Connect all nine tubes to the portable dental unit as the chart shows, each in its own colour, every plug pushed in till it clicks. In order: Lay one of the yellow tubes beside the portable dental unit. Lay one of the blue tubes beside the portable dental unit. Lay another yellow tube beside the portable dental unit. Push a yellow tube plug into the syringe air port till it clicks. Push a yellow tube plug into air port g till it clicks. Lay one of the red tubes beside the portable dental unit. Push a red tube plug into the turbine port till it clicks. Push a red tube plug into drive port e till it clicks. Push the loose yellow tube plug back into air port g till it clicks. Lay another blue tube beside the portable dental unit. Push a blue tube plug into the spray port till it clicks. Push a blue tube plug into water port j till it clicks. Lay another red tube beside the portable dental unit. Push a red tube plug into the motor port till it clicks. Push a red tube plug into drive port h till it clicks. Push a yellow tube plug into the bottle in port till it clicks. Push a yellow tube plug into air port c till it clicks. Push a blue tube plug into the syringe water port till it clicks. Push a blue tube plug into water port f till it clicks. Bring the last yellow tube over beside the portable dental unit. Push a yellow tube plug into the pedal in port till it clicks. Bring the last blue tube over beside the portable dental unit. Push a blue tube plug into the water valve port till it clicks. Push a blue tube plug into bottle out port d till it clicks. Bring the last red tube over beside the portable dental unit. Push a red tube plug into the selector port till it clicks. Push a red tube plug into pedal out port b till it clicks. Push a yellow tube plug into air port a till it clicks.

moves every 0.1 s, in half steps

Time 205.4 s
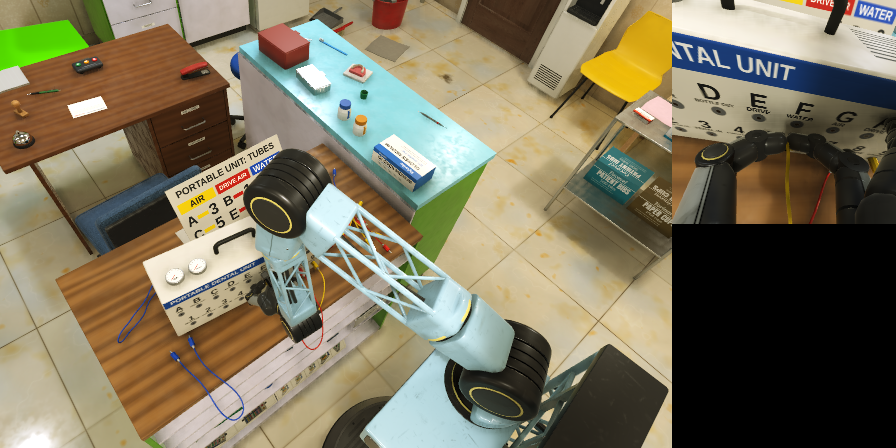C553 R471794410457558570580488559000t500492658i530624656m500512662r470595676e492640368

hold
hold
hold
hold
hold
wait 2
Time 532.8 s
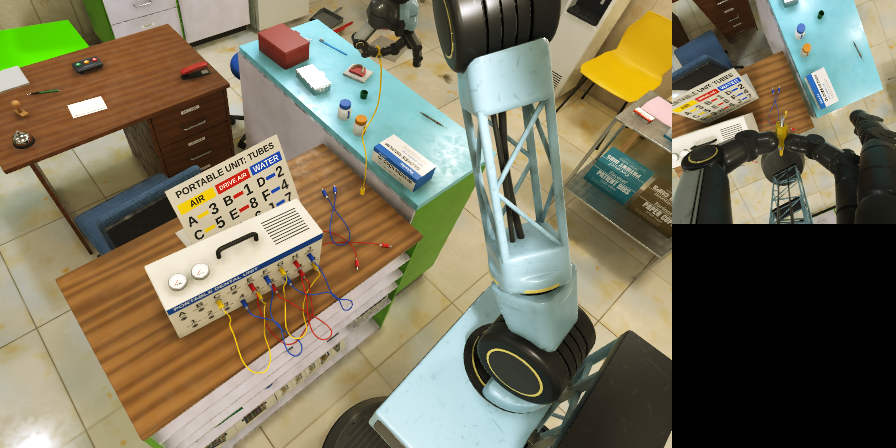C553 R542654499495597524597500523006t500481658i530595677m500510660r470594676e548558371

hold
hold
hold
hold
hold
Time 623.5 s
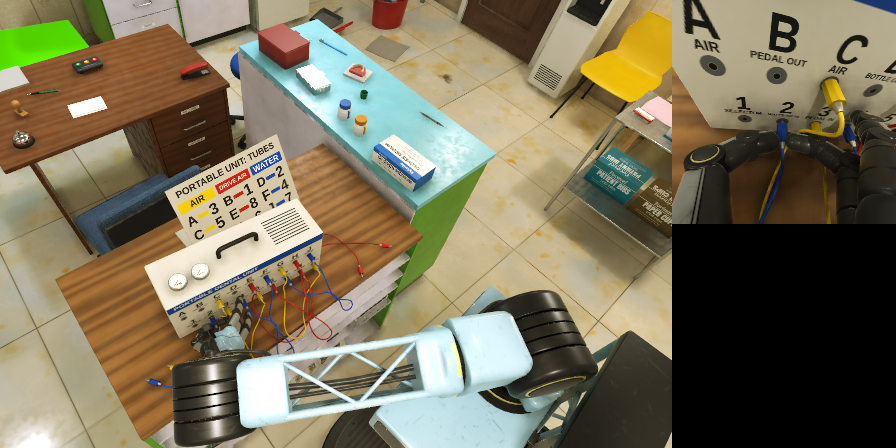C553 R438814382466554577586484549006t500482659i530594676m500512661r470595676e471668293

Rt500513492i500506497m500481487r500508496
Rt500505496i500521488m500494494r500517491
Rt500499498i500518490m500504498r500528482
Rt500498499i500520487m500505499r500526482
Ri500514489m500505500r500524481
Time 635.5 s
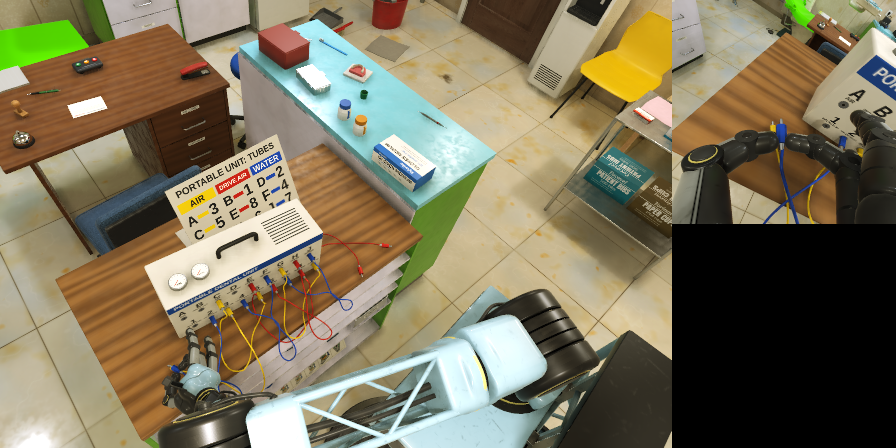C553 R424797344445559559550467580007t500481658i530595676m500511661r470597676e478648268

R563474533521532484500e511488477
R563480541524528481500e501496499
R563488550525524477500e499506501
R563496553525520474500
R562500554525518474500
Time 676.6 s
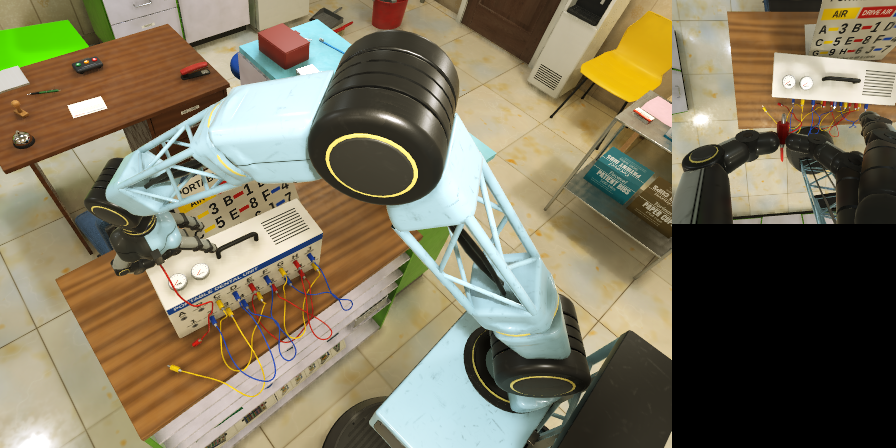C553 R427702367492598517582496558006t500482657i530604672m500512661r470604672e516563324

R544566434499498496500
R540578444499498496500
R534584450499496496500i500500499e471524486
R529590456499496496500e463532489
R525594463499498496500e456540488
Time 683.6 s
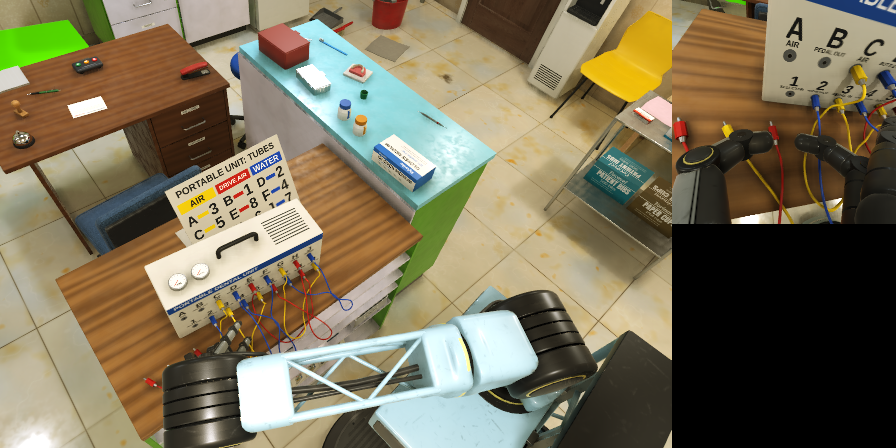C553 R433810358467561573584484551025t500475658i530624658m500523661r470625657e472656288

hold
R500502500
hold
hold
hold
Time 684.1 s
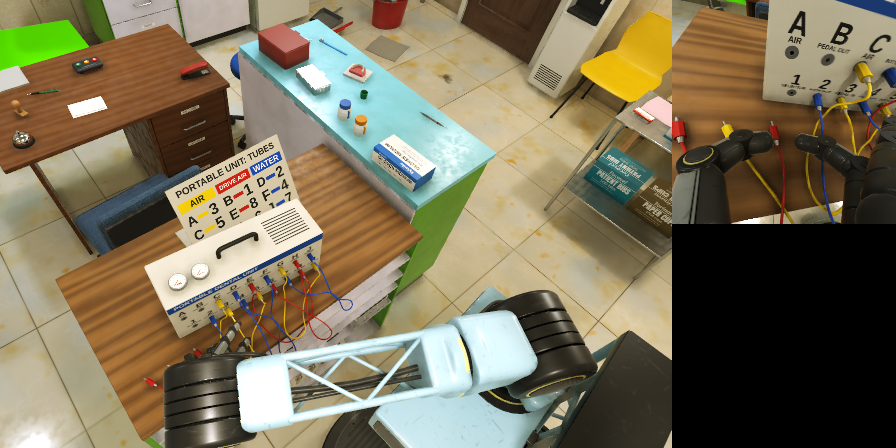C553 R433810358467561573584484551025t500475658i530624658m500523661r470625657e471657288

R493518507504498501500t500499500m500501500e501530490
R486536514507496504500
R488546516510494504500
R489544514510494504500
R495540509
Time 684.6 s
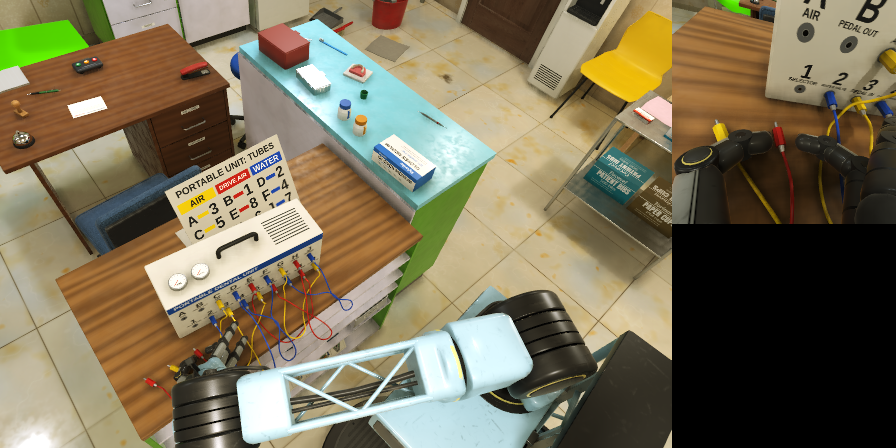C553 R429820361463554575583483553026t500474658i530624658m500524661r470625657e472670287

R497530503503498503500
R500518500
Rt500502501m500496500
Rt500504501m500494499
Rt500504501
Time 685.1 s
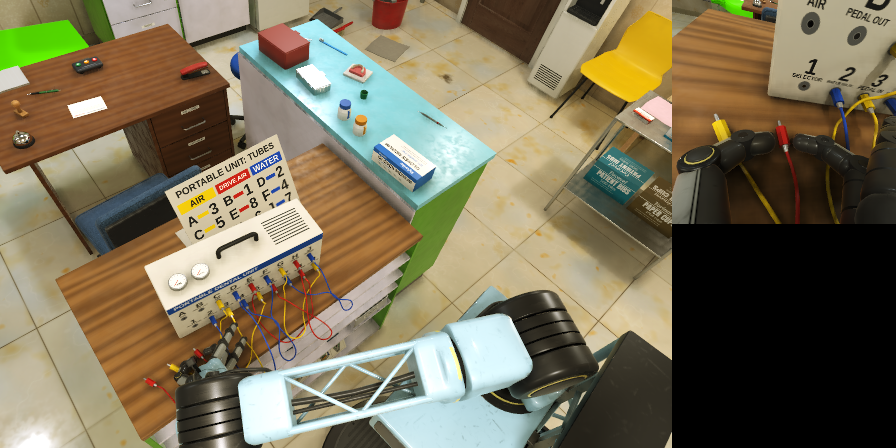C553 R429822361461554575583485554019t500478657i530624658m500520660r470626656e472673287

Rm500495500
Rt500503501m500495500
Rt500504500m500495500
Rm500495500
Rt500505500m500495500
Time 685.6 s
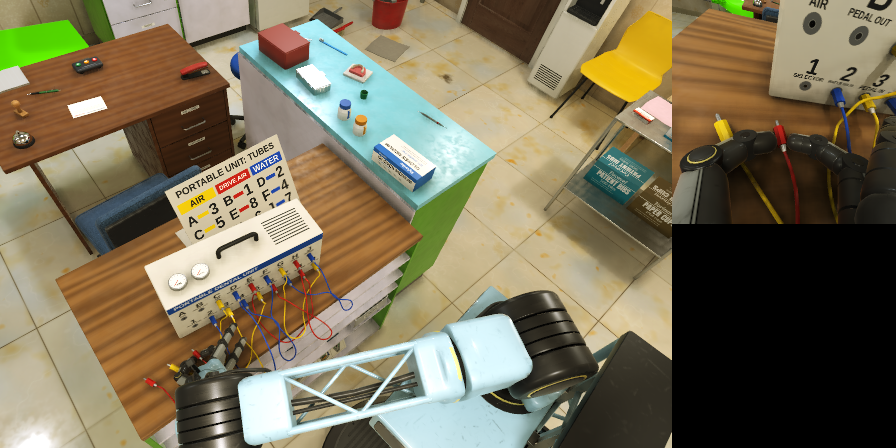C553 R428822361461554575583485554010t500480658i530624658m500513660r470626656e472673287

Rt500505500m500495500
Rt500501499m500499499
Rt500507496i500499501m500490494r500495504
Rt500513493i500496504m500482489r500493506
Rt500517491i500492507m500477485r500493506
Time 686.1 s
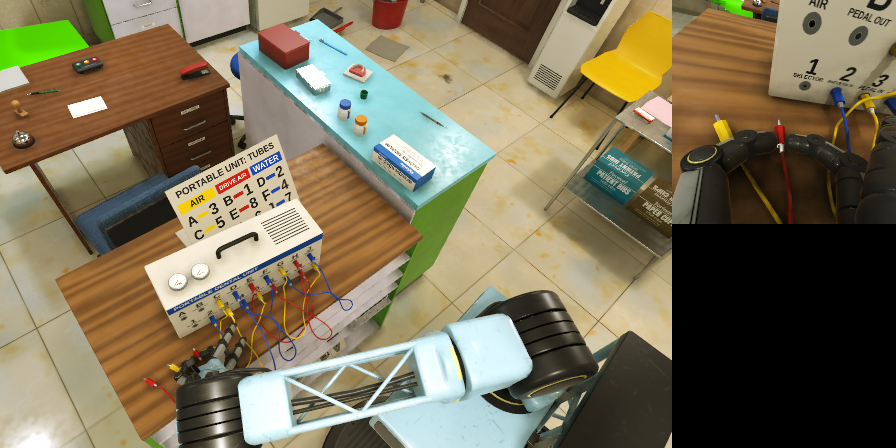C553 R428822361462554575583485554007t500480658i530621660m500510659r470624657e472673287

Ri500491507r500493506
Ri500492506m500477485r500493506
Ri500492506r500493506
R506514503501500499500t500518490i500492505r500492506
hold
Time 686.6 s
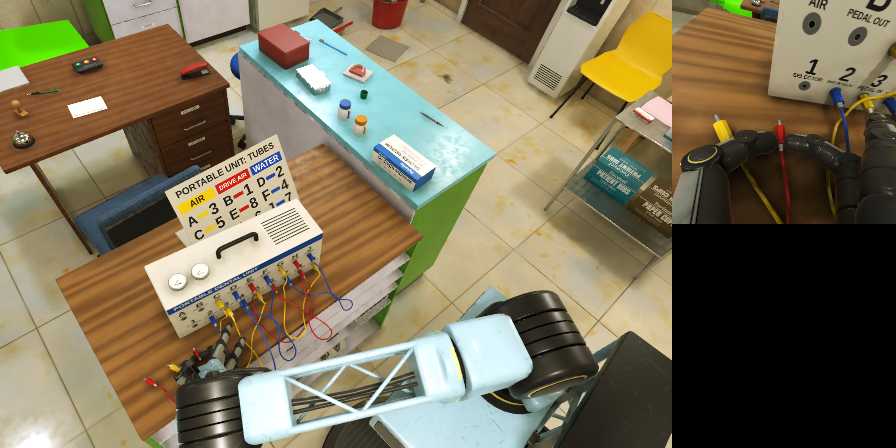C553 R428822361462554575583484553006t500480659i530608670m500510659r470622659e472673287

hold
R507492504i500495503r500492506
R507470507500500500500i500493504e500472489
R506458525496502504500m500476484r500492506
R511460541492506506500t500515491i500496502m500480488r500492505
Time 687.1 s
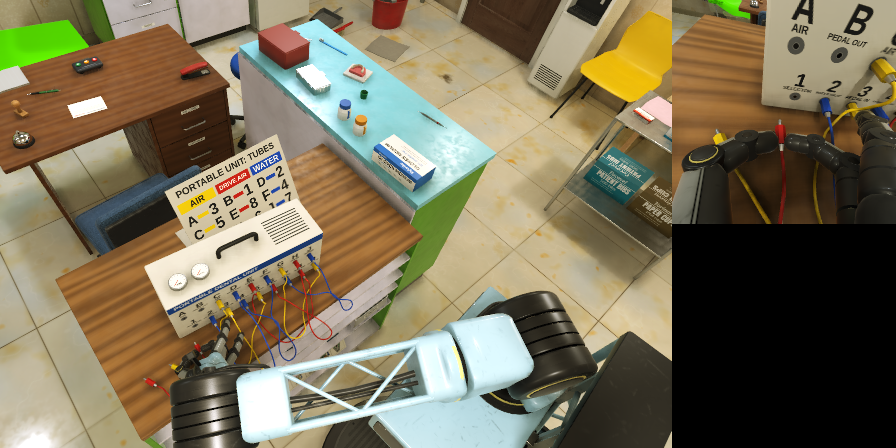C553 R430815365462555575584486552006t500481659i530600675m500511660r470613665e472668287

R505480547493504504500t500512493i500496501m500484491r500492505
R495496540496502501500t500514492m500482489r500492505
R495502523t500515491i500497501m500479487r500492505
R497500511t500516490i500497501m500477485r500492505
R500500506500500500500t500518489i500498501m500475483r500492504
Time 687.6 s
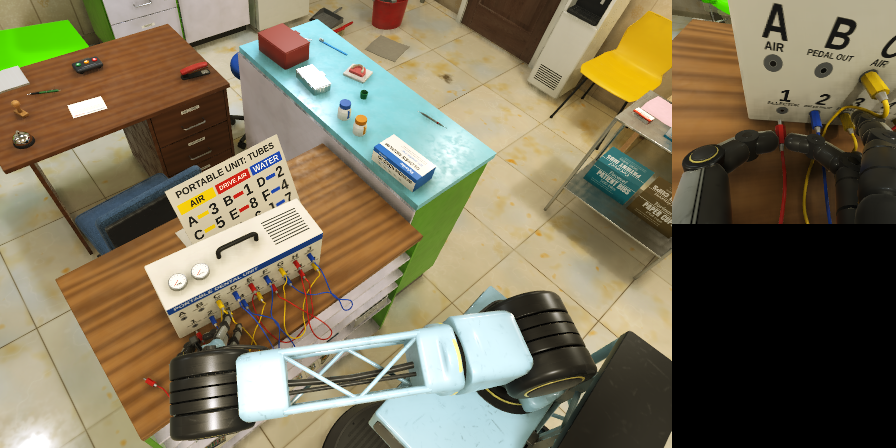C553 R430814372463557574585489551006t500481659i530595676m500511660r470604672e470664294

Rr500492504
Rr500493504
R500500500500498500500r500494503
hold
R499500501
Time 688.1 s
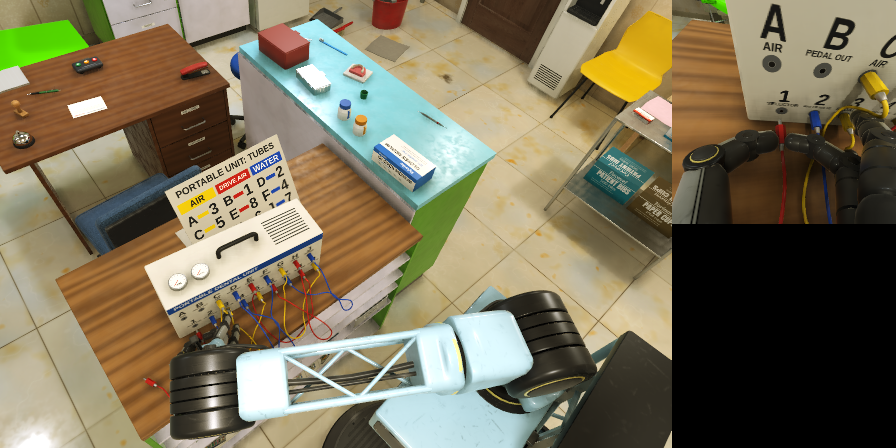C553 R430814372463557574586489551006t500481660i530595676m500511660r470596675e470664294

hold
hold
R499498504500502500500
R497498506500506500500
R496498507499508499500
R496496507499506499500
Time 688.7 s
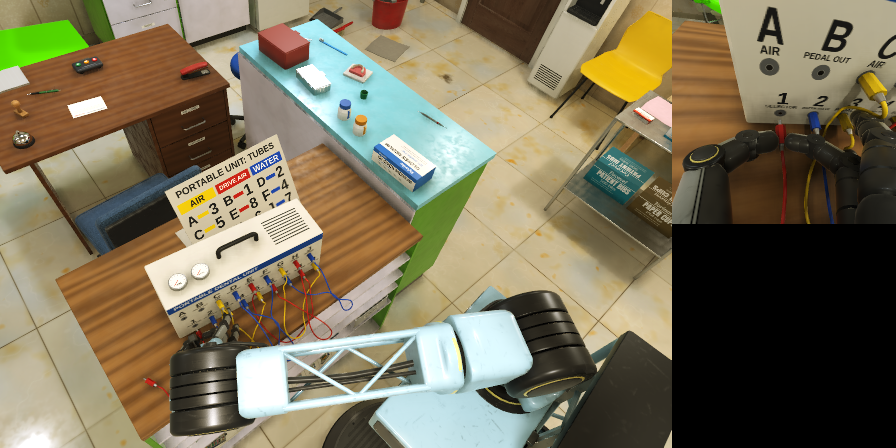C553 R429814373467557575588489547006t500481660i530595676m500511660r470596675e470664295

hold
R499498501500502500500
hold
hold
hold
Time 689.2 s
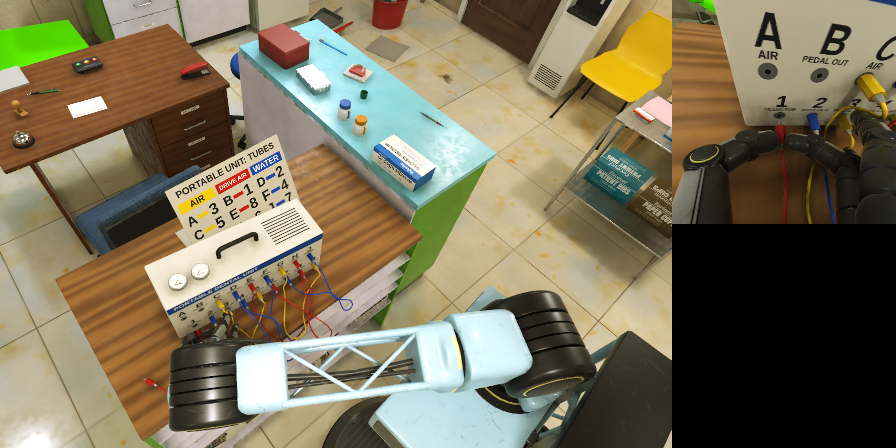C553 R429814373469557576589490545006t500481660i530595676m500511660r470596675e470663296

R497498506
R493498510
R493498510
R495498509
R495498509
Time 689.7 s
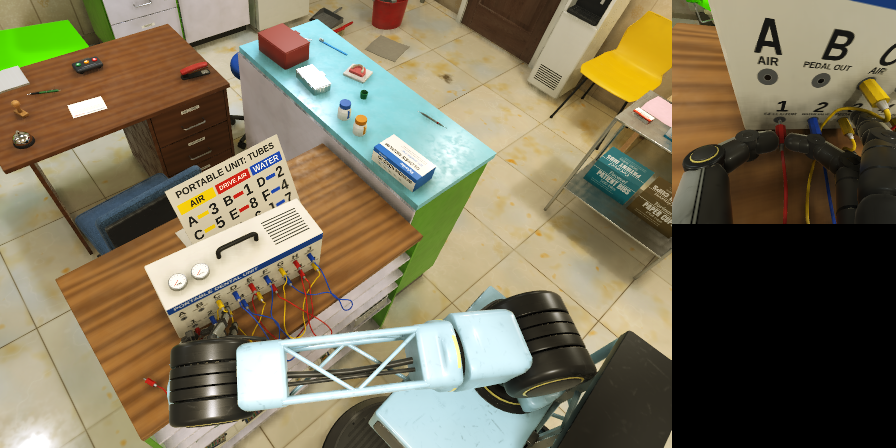C553 R428813375469557576589490544006t500481660i530595676m500511661r470596675e470663297

R493500510
R495500511
R495498511
hold
R496498510
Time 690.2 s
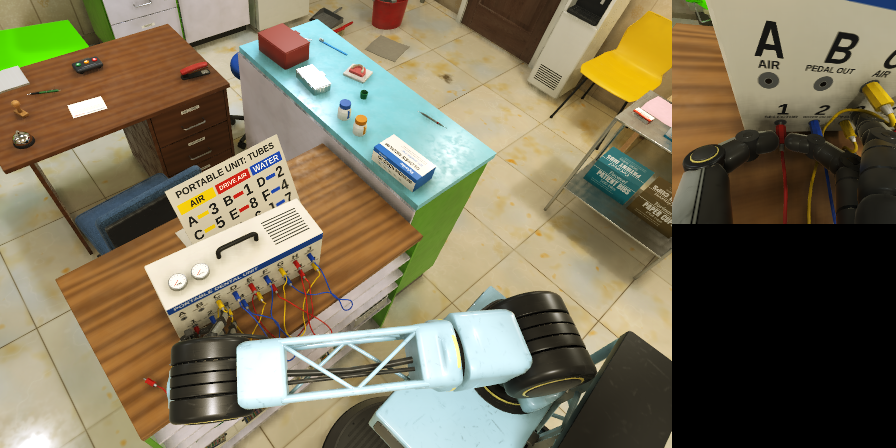C553 R427813375469558576589490544006t500482659i530595676m500511661r470596675e470663298

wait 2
R499498504
R501498501
Rt500514491i500508496m500482488r500507497
Rt500506495i500520489m500495495r500516491
Rt500500498i500520488m500505499r500522487
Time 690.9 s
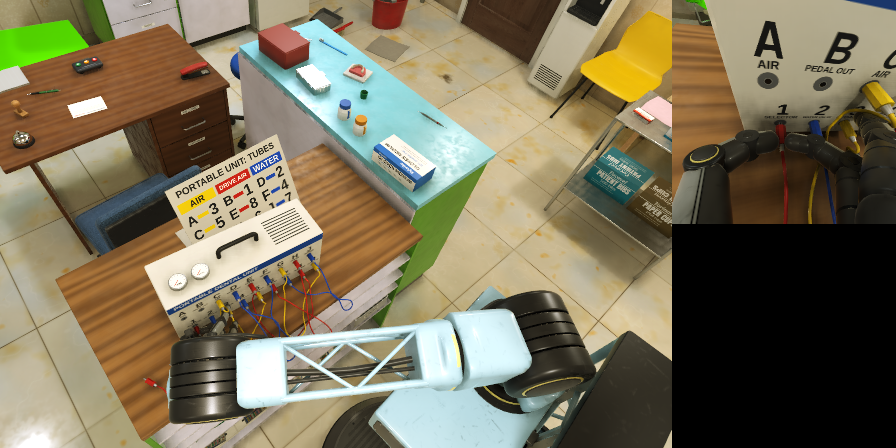C553 R427813376469557576589490544006t500482659i530603672m500511661r470602673e470663298

Rt500499498i500518488m500506499r500518488
Ri500519485m500506500r500519485
Ri500517485r500513489
Ri500514487m500501500r500506495
R503500497i500509491r500499501
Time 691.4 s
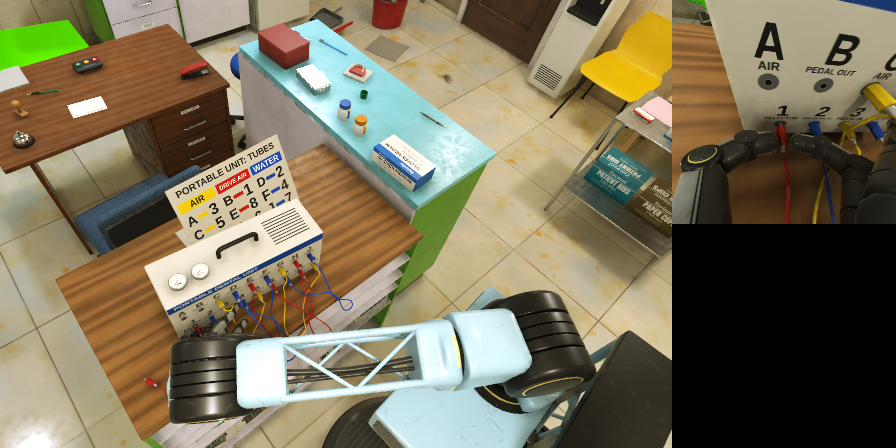C553 R427813376468557575589489545013t500481657i530628654m500518660r470628654e470663298

R505500491499496496500t500500501e501496490
R510500484500492492500i500502498e500492483
R510500481500490492500i500499500e503492483
R510506484498490493500i500498502
R507512493500494494500i500497503
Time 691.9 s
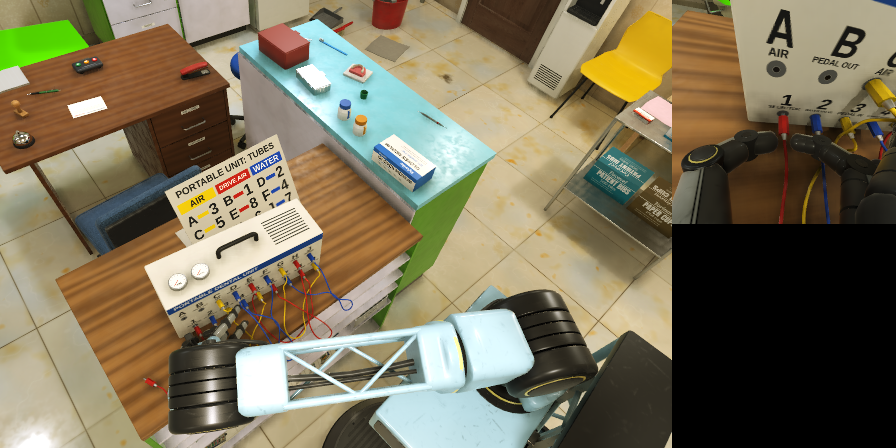C553 R429814372466560573584485551013t500481658i530629652m500517660r470625657e470662295

R504518499i500498502
R501514501i500496504
R501506501
Ri500497503
Rt500502500m500499500
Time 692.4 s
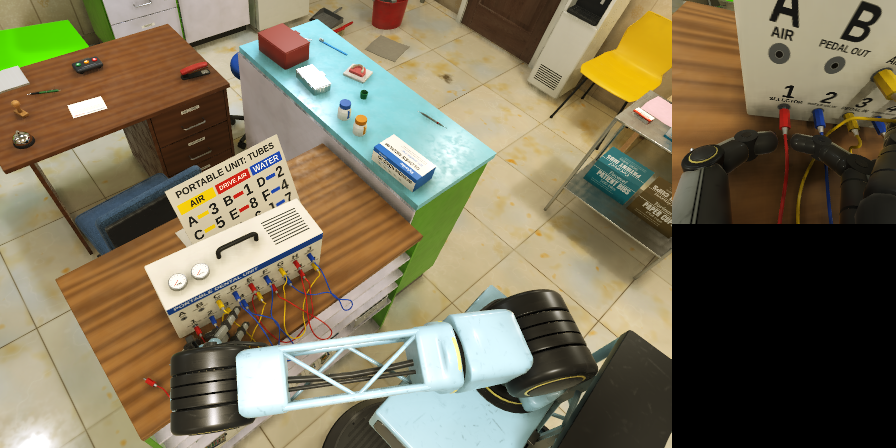C553 R429817372466560573584484552013t500481658i530626656m500517660r470625657e470665295

Rt500500499
Rt500504498i500497503m500494497r500498502
Rt500501500i500500501m500499500r500499500
Rm500499500
Rt500505498i500498502m500492497r500498502
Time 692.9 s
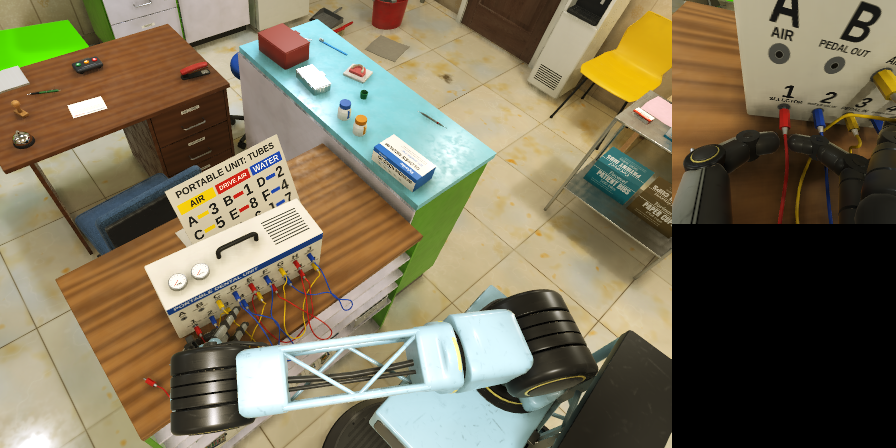C553 R429817372466560573584484552008t500483658i530624657m500515659r470621660e470665295

Rt500501500i500500499m500500501r500503497
Rt500502499i500500499m500497499r500504496
Rt500499501i500503497m500503502r500505496
R497500506i500504496
R493500510t500500501m500500502r500504496
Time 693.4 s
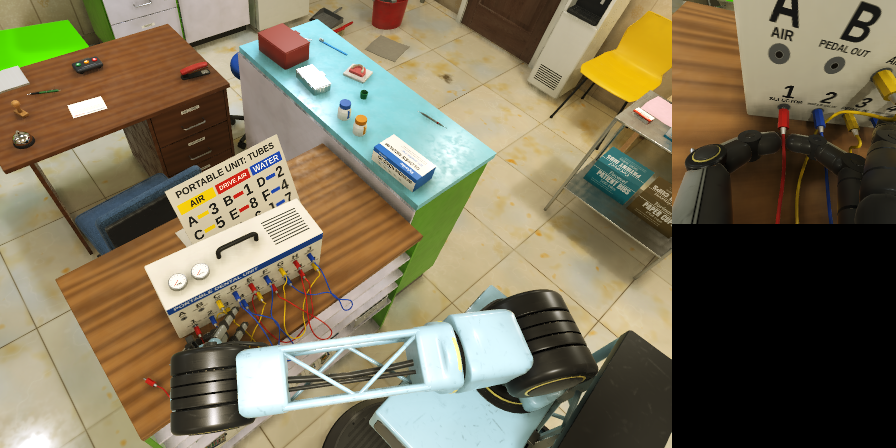C553 R429817372467560573584484552005t500485657i530621660m500513659r470623658e470665295

R493498513t500504501i500503497m500496501
R493496510
R492496514t500504501m500498500
R489496517t500501499m500495497r500500501
R489498520t500506496i500499500m500486492r500495505
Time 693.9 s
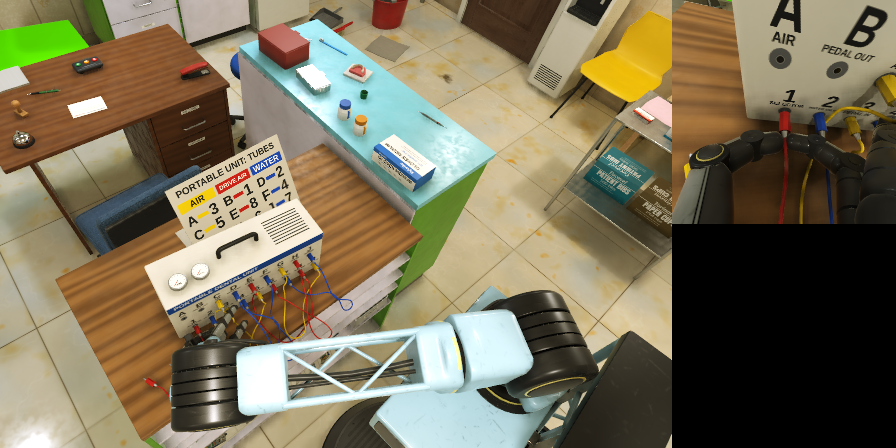C553 R428817373466560572584484552001t500488657i530621660m500512660r470625657e470665296

R488498521t500511493i500496503m500478486r500493506
R491498521t500513493i500493506m500476485r500491508
Ri500493505r500492506
Ri500494504m500478486r500492506
Ri500495504r500492506
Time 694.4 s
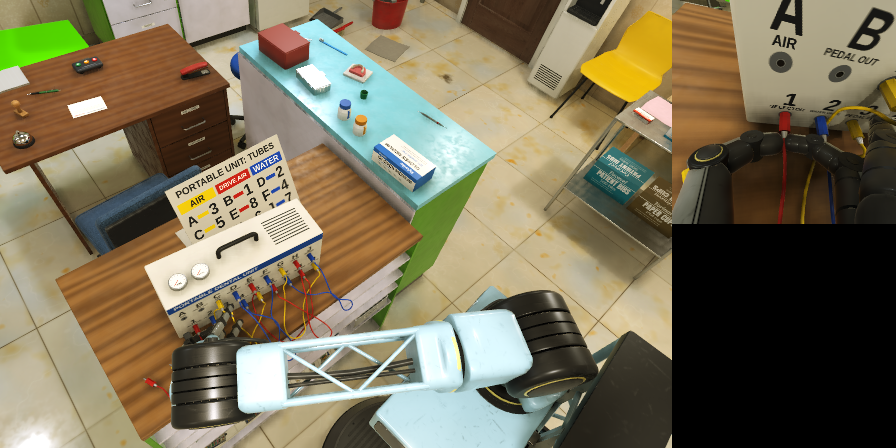C553 R427817374466560573584484552000t500488656i530613667m500509659r470614666e470665297

Ri500494504r500493504
R497500509t500509496i500499501m500484491r500499500
R500502503t500502499i500508494m500495497r500508494
Rt500494502i500514489m500506501r500515489
Rt500489502i500512490m500512501r500514489
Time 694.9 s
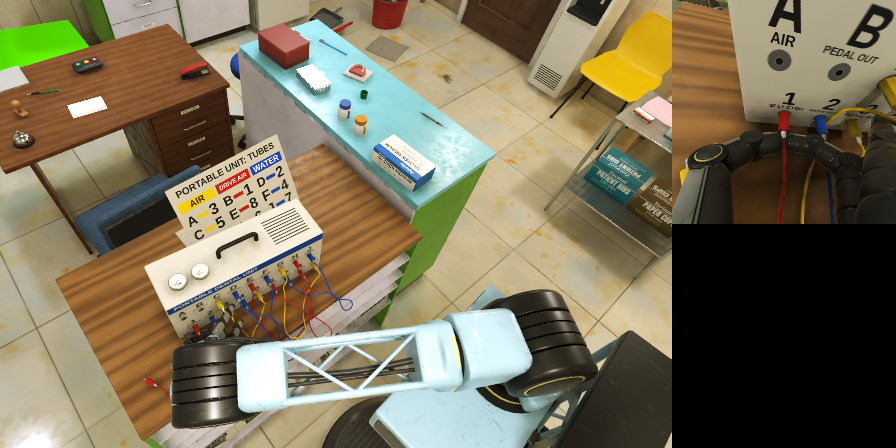C553 R428817374466560573584484552000t500487656i530618663m500510659r470617664e470666297

R497500503t500487503i500508493m500513501
Rt500488503i500506494m500508501
R500500500t500495501m500502500
R503498497t500500499i500503496
R510496490t500500499i500504495m500502500
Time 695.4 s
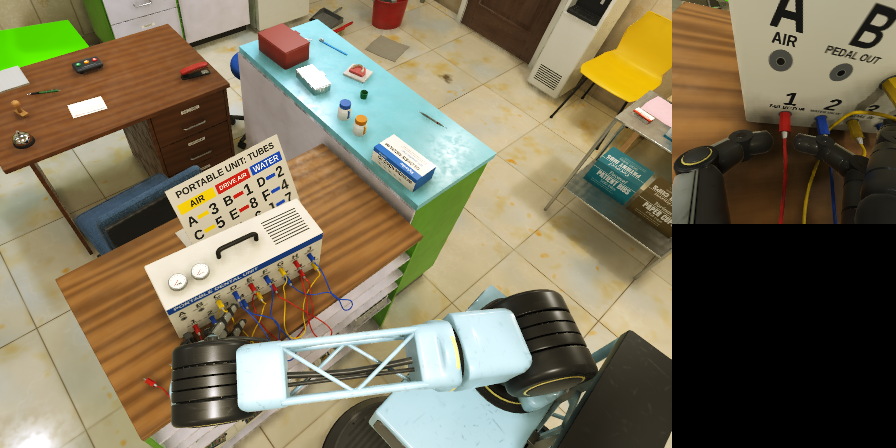C553 R427817374467560573584484552022t500475658i530624657m500521660r470623659e470666297

R517492480i500504495
R521486464e504484470
R525480451t500500501i500503497
R519472443i500502498
R505462441i500501499
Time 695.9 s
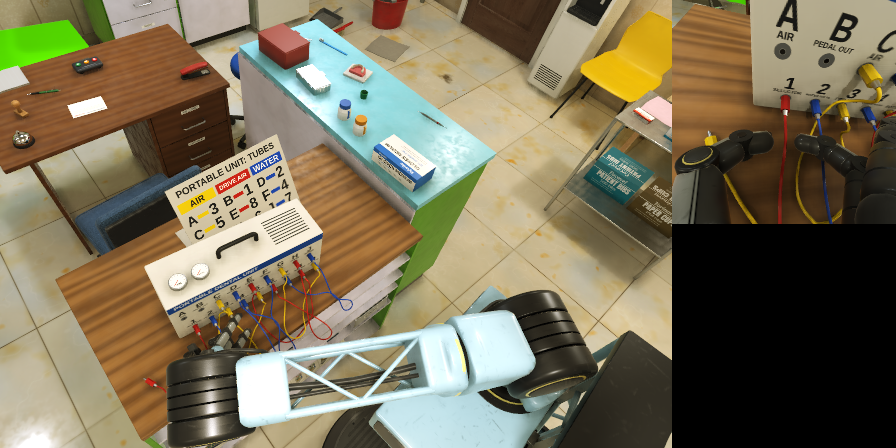C553 R432813364466560572584484552024t500475658i530623658m500523660r470623659e471660290

R483458439499500499500e509458462
R463460440499496499500i500504497
R454476444497484497500
R451492456497472497500i500502498
R451502464496466499500
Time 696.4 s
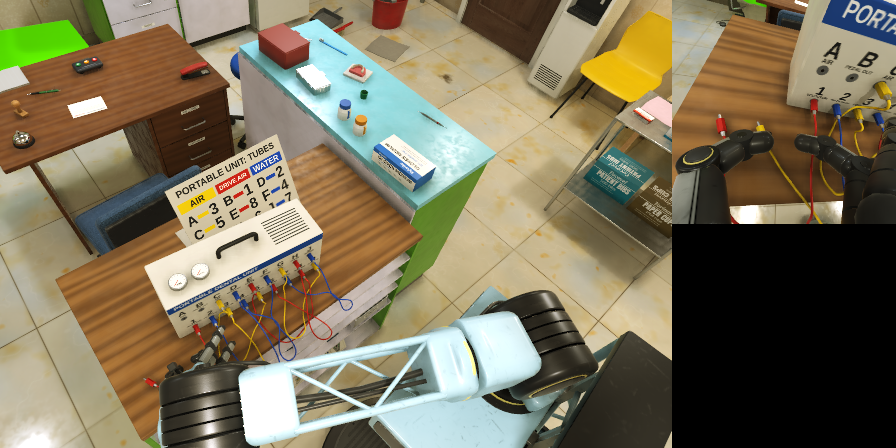C553 R423805348459562567577484562024t500475658i530625657m500523660r470623659e473651282

R453508466496464499500
R454508467497464500500
R456510468500464503500
R454512473501464504500e497520506
R457518478501468504500e496524513
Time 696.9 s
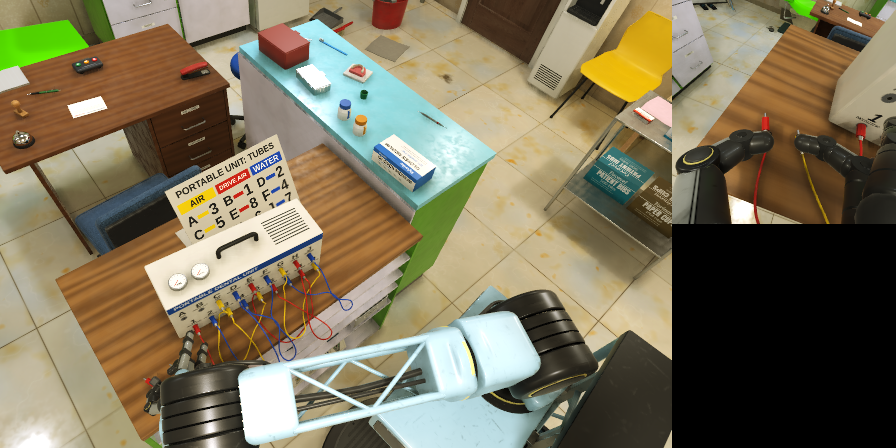C553 R410807339440562550553484583024t500476658i530624657m500523660r470623659e473653283

R467524494500478503500e493532521
R479530510500490503500
R489520514
R499512507500498500500
hold
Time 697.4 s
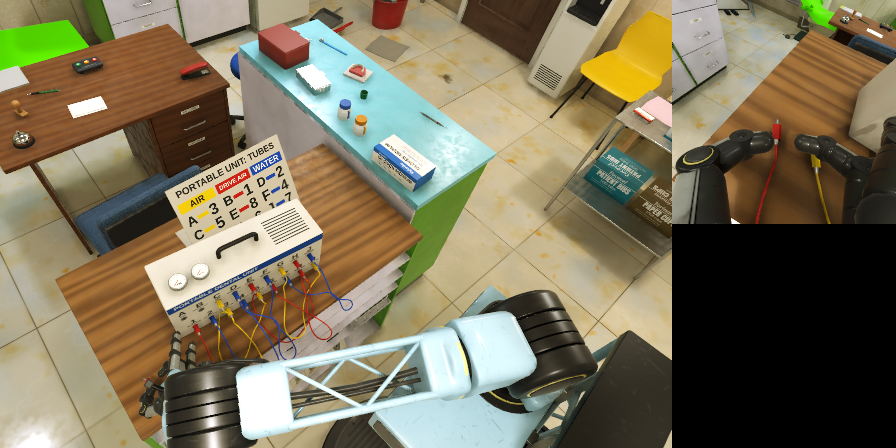C553 R404812339434561544544484588024t500476658i530624657m500523660r470623659e472660286

hold
hold
R492514503501498504500
R482530505504498510500
R480538506506498511500
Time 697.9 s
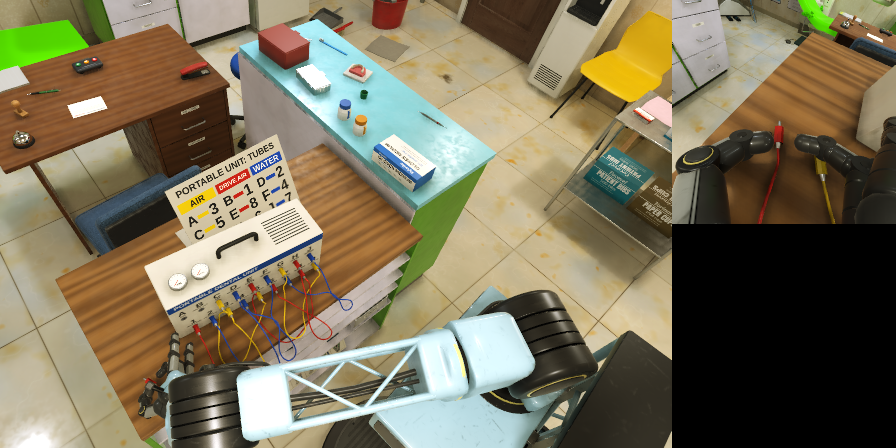C553 R401817340431557545544484588024t500476658i530624657m500523660r470623659e472665287

R483536503506498508500
R492532503
R499526501
R503518500e503520497
Rt500503500m500497500e504518490
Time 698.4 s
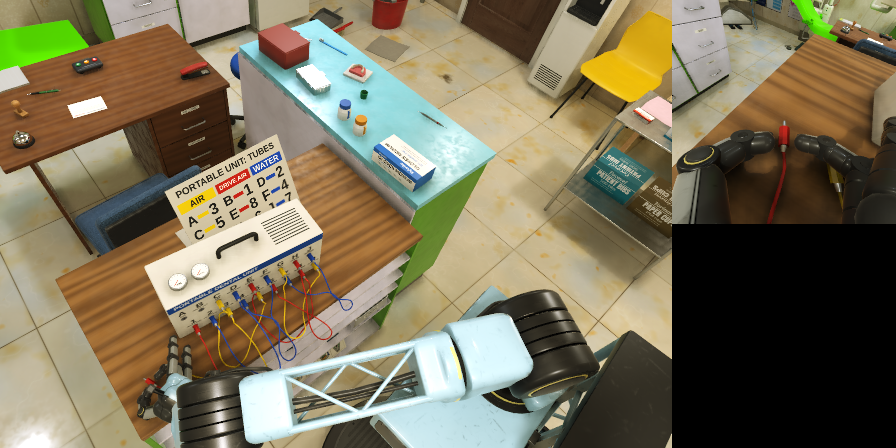C553 R399822340429554545544485588022t500477657i530624657m500523660r470623659e472674288

R503514503504500499500t500504501m500495500
hold
R504514504t500503501m500495500
Rt500504500m500495500
Rt500504500m500495500
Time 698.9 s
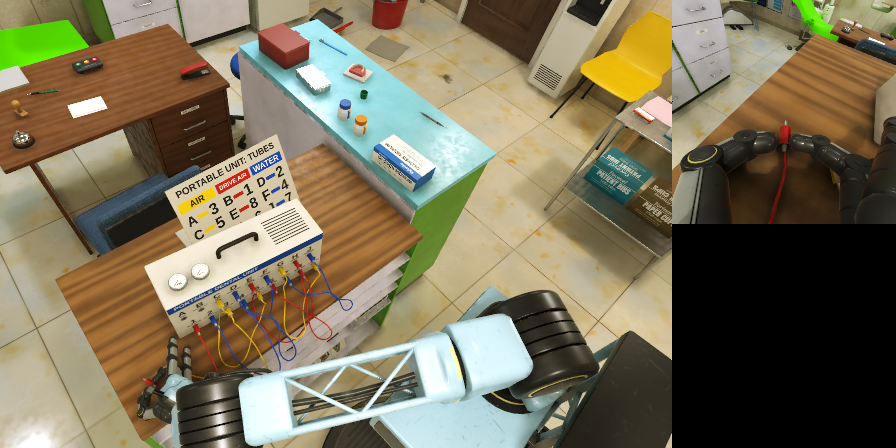C553 R399822340428554544544486589012t500480658i530624657m500516660r470623658e472674287

Rt500504500m500495500
Rt500505500m500500501
Rm500501500
Rt500505500
Rt500503498i500499501m500494497r500501499
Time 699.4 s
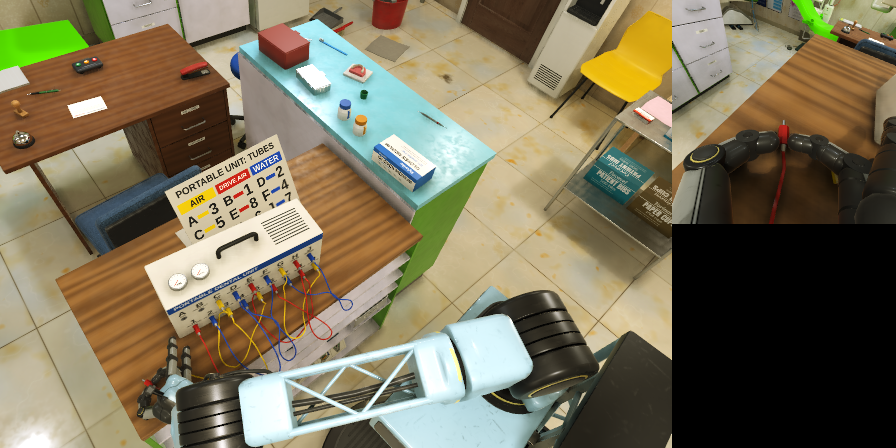C553 R399822340429554545544485589009t500482659i530624657m500515660r470623658e472674287

Rt500508495i500494505m500485492r500498502
Rt500513491i500493506m500478486r500494505
Rt500515491i500492506m500477485r500491508
Ri500492506m500477485r500491507
Ri500492506r500491507
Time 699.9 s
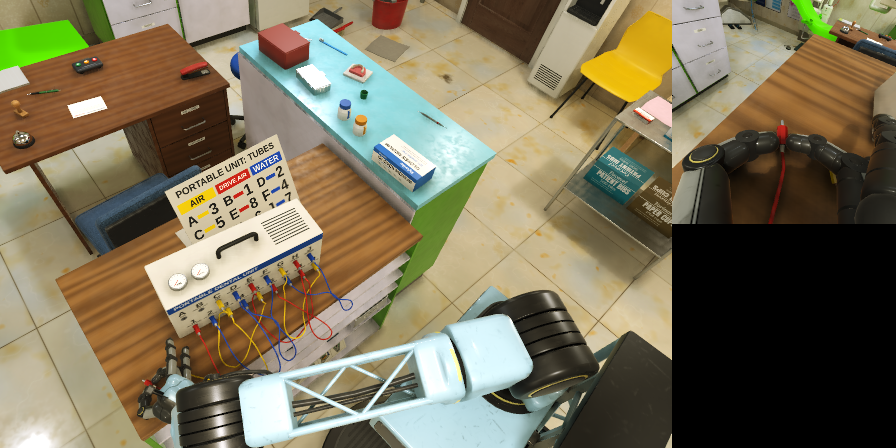C553 R399822340429554545545484588007t500482658i530614665m500512660r470618662e473674287

Ri500492505r500490508
Ri500492505r500491507
Ri500492505
R504504504i500492505
R504482504i500492505
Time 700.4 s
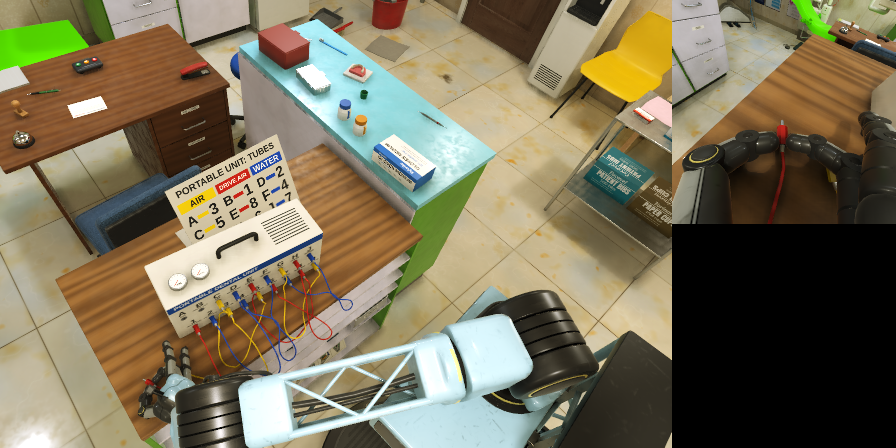C553 R400821341430554546544483588007t500482658i530602673m500512660r470613667e473674286

R500450503
R499418501e496426496
R500404500t500512493m500481489r500498501
R500400500m500481488e504404490
R499400501t500514492i500500499m500479487e507406493
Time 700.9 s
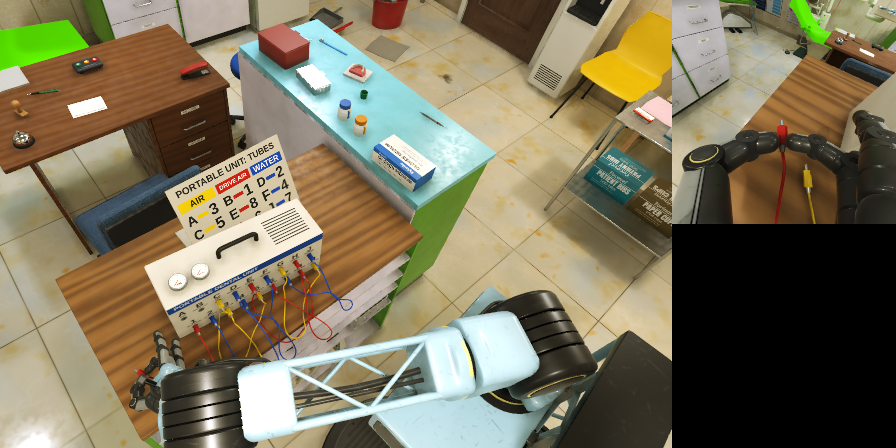C553 R400798340429554545544483588007t500482658i530598676m500512660r470604673e472654285

R499400501500502500500t500515490m500477484r500503498e511404494
R501402504499508499500e517402491
R506408506496516496500t500515491i500497501e522404485
R524428518491524495500e521420490
R553458537491528495500
